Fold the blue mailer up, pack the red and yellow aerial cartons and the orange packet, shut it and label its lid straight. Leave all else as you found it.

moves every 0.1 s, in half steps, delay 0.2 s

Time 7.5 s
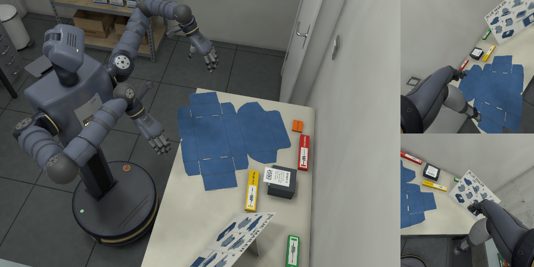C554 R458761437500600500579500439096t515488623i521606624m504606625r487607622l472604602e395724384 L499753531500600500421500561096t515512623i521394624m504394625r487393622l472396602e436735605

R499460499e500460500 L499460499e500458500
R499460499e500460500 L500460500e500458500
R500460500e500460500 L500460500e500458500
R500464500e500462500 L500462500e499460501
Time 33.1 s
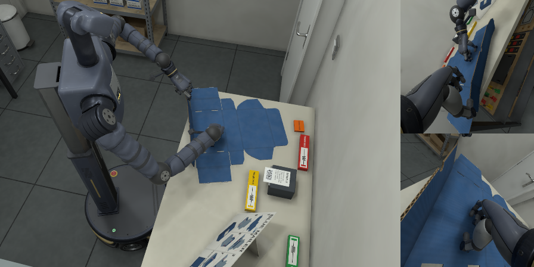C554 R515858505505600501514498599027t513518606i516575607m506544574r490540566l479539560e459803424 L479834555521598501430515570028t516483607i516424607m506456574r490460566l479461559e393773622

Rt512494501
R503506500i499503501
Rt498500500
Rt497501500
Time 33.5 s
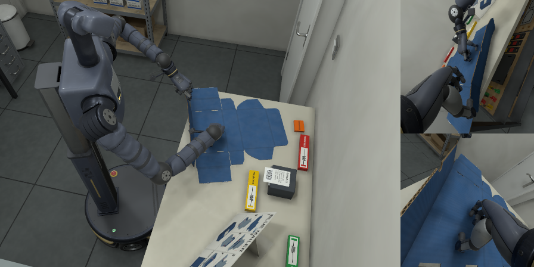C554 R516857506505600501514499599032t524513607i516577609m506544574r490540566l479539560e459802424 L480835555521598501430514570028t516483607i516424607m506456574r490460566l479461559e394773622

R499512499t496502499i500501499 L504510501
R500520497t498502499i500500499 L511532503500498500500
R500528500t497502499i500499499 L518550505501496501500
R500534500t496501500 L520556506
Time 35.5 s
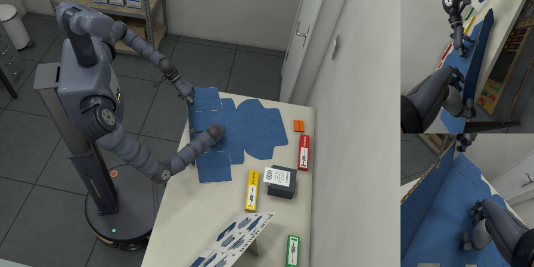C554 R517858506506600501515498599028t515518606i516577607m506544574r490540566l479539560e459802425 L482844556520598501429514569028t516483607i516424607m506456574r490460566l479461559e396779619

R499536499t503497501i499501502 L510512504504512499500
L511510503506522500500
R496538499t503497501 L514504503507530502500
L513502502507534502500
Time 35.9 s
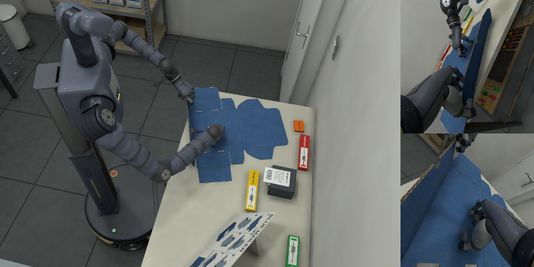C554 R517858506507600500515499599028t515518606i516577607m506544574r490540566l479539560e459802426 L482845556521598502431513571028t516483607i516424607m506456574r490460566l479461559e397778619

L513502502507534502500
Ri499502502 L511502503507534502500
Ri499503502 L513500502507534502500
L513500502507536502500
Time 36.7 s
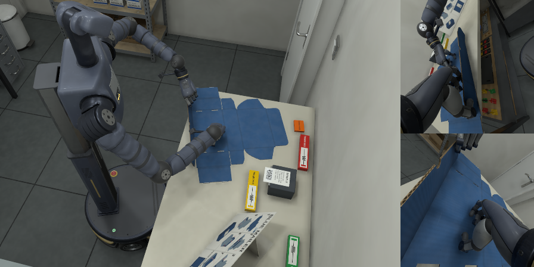C554 R517857506507600501514498599028t515517606i516576607m506544574r490540566l479539560e459802426 L485845556522598502473504596029t516483607i516424607m506456574r490460566l479461559e409774620

L520500497506526503500
L530498491503518506500i500499500
Ri499504502 L538498482501508510500t498500500
L546498472500492511500
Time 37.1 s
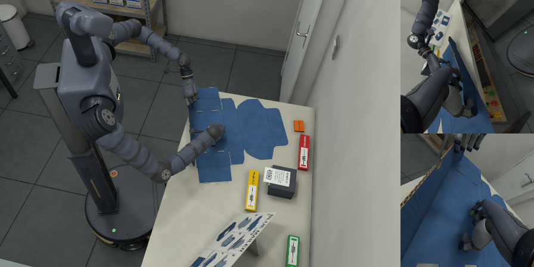C554 R517857506507600501514498599028t516517607i516576607m506544574r490540566l479539560e459802426 L487844556521598502499498600028t517483606i516424607m506456574r490460566l479461559e416776617

Ri499505502 L546498467497476511500
L539498468494468511500
R496538499 L530500471496466510500
Rt505497501 L523502472496466507500
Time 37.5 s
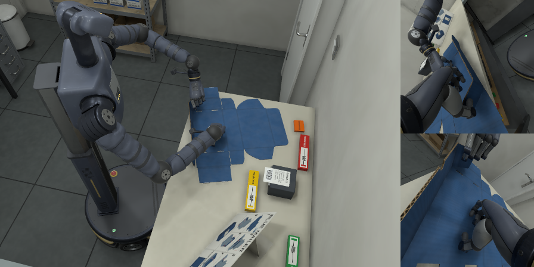C554 R517857506507600501514498599028t516517607i516576607m506544574r490540566l479539560e459802426 L494843551515599502497498600029t516483607i516423607m506456574r490460566l479461559e424779612

L519504471496464507500
Ri499505502 L513508470496466507500
L509510472498466507500
L506510472498468507500
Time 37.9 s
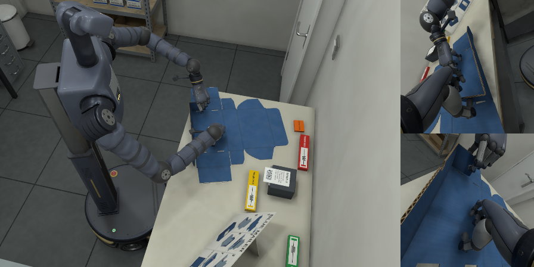C554 R517857506507600501514498599028t516517607i516577607m506544574r490540566l479539560e459802426 L499843543507600501468501595029t516483607i516423607m506456574r490460566l479461559e426781609

L505510473497468506500
L500512475499466504500
L492516474499464504500t501500500
L481520474499464504500
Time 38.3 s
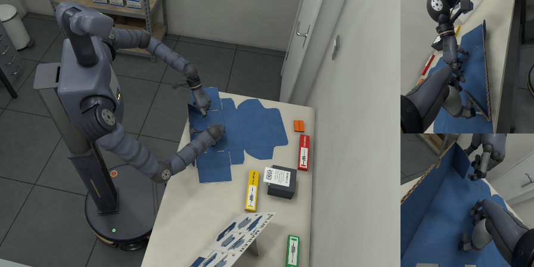C554 R517857506507600501514498599028t516517607i516577607m506544574r490540566l479539560e459802426 L499844537503600501446501584029t515483607i516423607m506456574r490460566l479461559e426784607

L482516481500466503500
Rt504497501 L513488507500478500500
L541458533t502500500
L536434546500496500500e512456530
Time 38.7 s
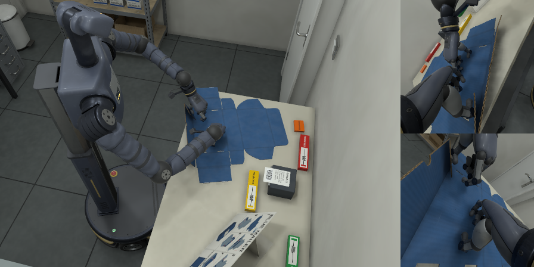C554 R517857506507600501514498599029t516517607i516577607m506544574r490540566l479539560e459802426 L495847532500600501426500567029t515483607i516423607m506456574r490460566l479461559e422790604

Rt503497501 L521430547499492501500t501500500
L529452550499482499500
L549480556497472497500t499500500
L563498559496466496500
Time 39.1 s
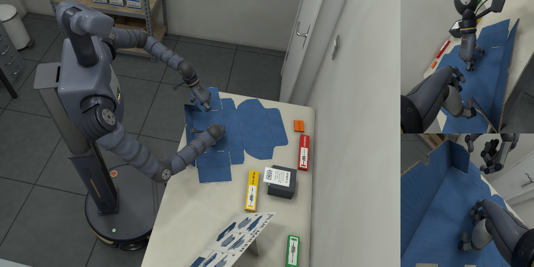C554 R517857506507600501514498599029t517517607i516577607m506544574r490540566l479539560e459802426 L500834539501600500422501563029t517483607i516423607m506456574r490460566l479461559e424783609

Rt502497501 L571506562497464494500
L573508560499462496500
L573510560499462496500
L571520562497466494500
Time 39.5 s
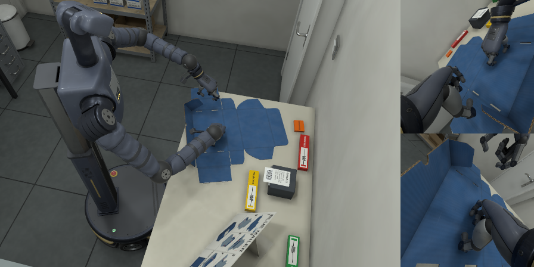C554 R517857506507600501515498599029t516517606i516577607m506544574r490540566l479539560e459802426 L511831551505600499410505542029t516483607i516423607m506456574r490460566l479461559e423782610

L571532562499470496500
L571550562500474497500
L573562563500478497500
Ri499503502 L573570563500480497500
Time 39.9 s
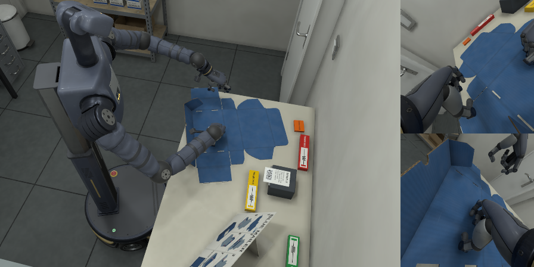C554 R517857506507600501515498599029t516517606i516577607m506544574r490540566l479539560e459802426 L526834565508600499402508518029t516483607i516423607m506456574r490460566l479461559e427785606

L566566556500482497500
L541542533501490499500
L517518512
hold
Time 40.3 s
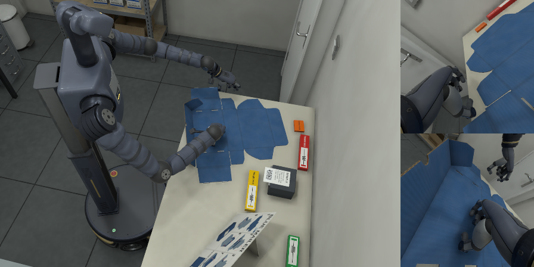C554 R517857506507600501515498599029t516517606i516577607m506544574r490540566l479539560e459802426 L540847577510600499400510502029t516483607i516423607m506456574r490460566l479461559e435788597

hold
hold
hold
L507506504
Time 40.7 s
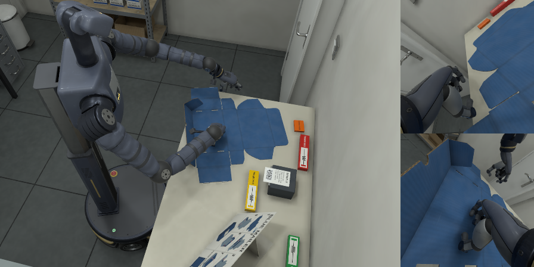C554 R517857506507600501515498599029t516517607i516577607m506544574r490540566l479539560e459802426 L541848579510599500401510501029t516483607i516423607m506456574r490460566l479461559e436788596

L508508506
L508508503
Rt502497502
hold
hold
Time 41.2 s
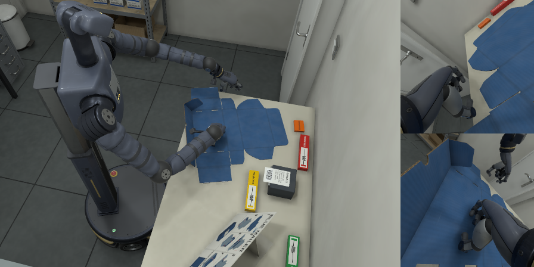C554 R517857506507600501515498599029t516517607i516577607m506544574r490540566l479539560e459802426 L542849579510599500401510501029t516483607i516423607m506456574r490460566l479461559e436788596

Ri499503502 L506522500
L506540497
Rt501498501 L504548496
L504544496
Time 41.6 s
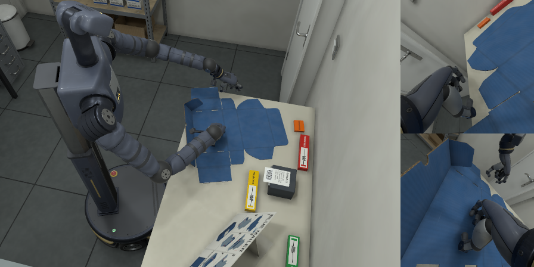C554 R517857506507600501515498599029t516517607i516577608m506544574r490540566l479539560e459802426 L542851579510599500401510501029t516483607i516423607m506456574r490460566l479461559e437789595

L506530489
L507514485
L507508482
Rt500498501 L507506482t501500500
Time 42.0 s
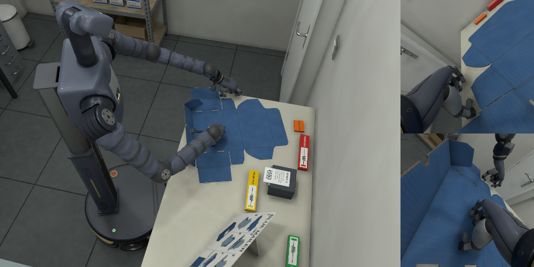C554 R517857506507600501515498599029t516517607i516577608m506544574r490540566l479539560e459802426 L542857577510599501401510501028t515483607i516423607m506456574r490460566l479461559e438791592

Ri499502502 L507496487499500499500
L507484490499500496500t503501500e494498511
L509472489500500494500t505501500
R496538496 L512464480500500494500
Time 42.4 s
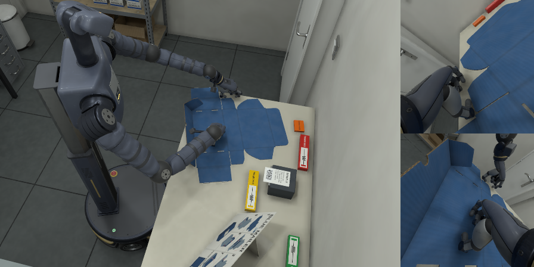C554 R517857506507600501515498599029t516516607i516577608m506544574r490540566l479539560e459802426 L542856574511599501401511501028t513483606i516423607m506456574r490460566l479461559e438792591

L515460469497500494500t506501500
L519458456497500494500t507500500
Rt499499502 L521466438499498496500t509500500
L522478423
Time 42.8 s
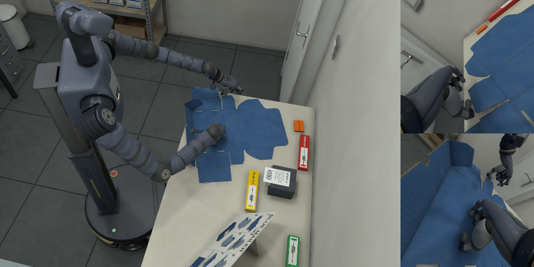C554 R517857506507600501515498599029t516516607i516577608m506544574r490540566l479539560e459802426 L543849572515599501401515501029t512483607i516423607m506456574r490460566l479461559e436791593

Rt500499501 L518500410499500501500t511502500
R496538496 L514528403t512503501
Rt501499501 L513562407499498504500t514503501
L512592429501498507500
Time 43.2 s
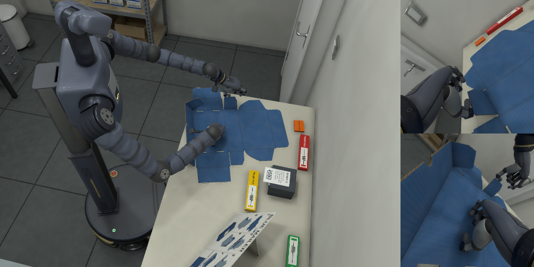C554 R517857506507600501515498599029t514516607i516577608m506544574r490540566l479539560e459802426 L545839560518598501402518501027t511482606i516423607m506456574r490460566l479461559e440791589

Rt503499502 L515576452t504502500
R506506503500500500500 L503490517500500500500t502501500
Lt500501500
Rt502499501i500501501 Lt494500500
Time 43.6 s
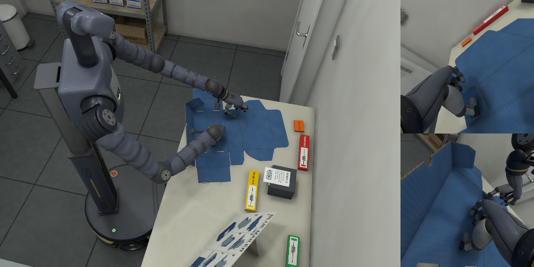C554 R517857506506600501515498599029t514517607i516578608m506544574r490540566l479539560e459802425 L546851542513599500401513502030t525484607i516423607m506456574r490460566l479461559e444796576

Lt493499500
Ri500501500 Lt493499500
R500508500t500500501 Lt495499499
Rt500500501 Lt496499499
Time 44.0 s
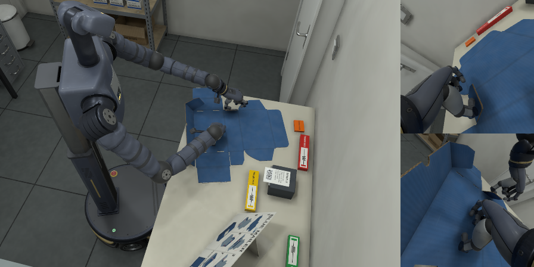C554 R518857507507600502515497599030t516516607i516578609m506544574r490540566l479539560e459802425 L547846547514599500401514502030t519484607i516423607m506456574r490460566l479461559e442795580

hold
Ri500500499 L503502500
Rt500501500
Rt499501500i500499499
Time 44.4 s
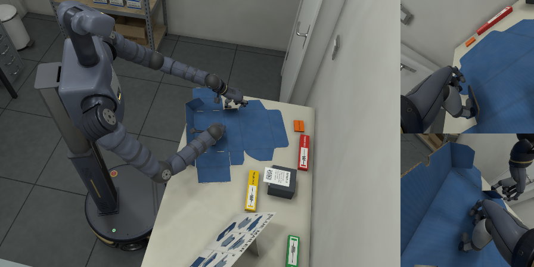C554 R518857507507600502515497599030t515516607i516578608m506544574r490540566l479539560e459802426 L547846547514599500401514502028t514482606i516423607m506456574r490460566l479461559e442795580

R500514500 Lt501501500
R500526500
R500530500t499501501 L504512487
L513526468499502499500t501501500
R500530500t500500501 L519540462499504499500
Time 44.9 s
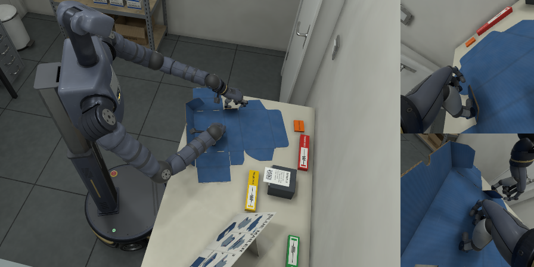C554 R518857506507600502515497599028t515518606i516577607m506544574r490540566l479539560e459802426 L546846547514599501401514502028t515483606i516423607m506456574r490460566l479461559e443795580

L515548472499502501500t502501500
L507516496
Rt500499502i500500501 L502462525500500500500
L504428550500500497500
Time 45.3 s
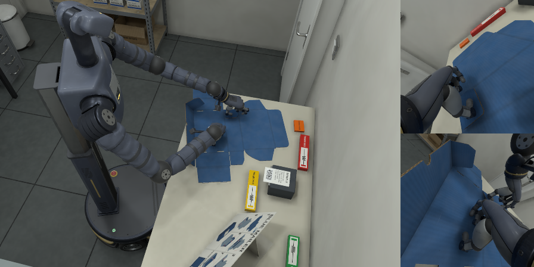C554 R518858506507600501515498599028t515518606i516577607m506544574r490540566l479539560e459802426 L548853540514599499401514503029t516483607i516423607m506456574r490460566l479461559e445796573

L503428558499500496500e491476559
Rt499499502i500500501 L492438558499502499500t499500500
Rt499499502 L475448555500506503500
L455462552501510507500
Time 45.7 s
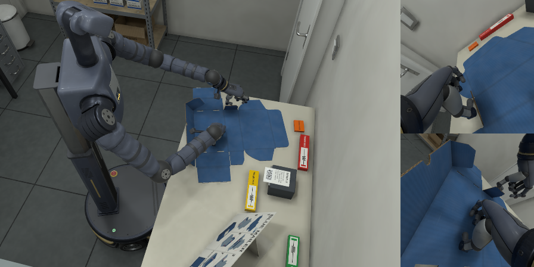C554 R518857506507600501515498599028t515517606i516577607m506544574r490540566l479539560e459802426 L547838550517599499402517503029t517484607i516423607m506456574r490460566l479461559e443793582

Rt499498502 L436478551501512510500
L426490550500514511500
L423492550501516513500
L423490550501516513500
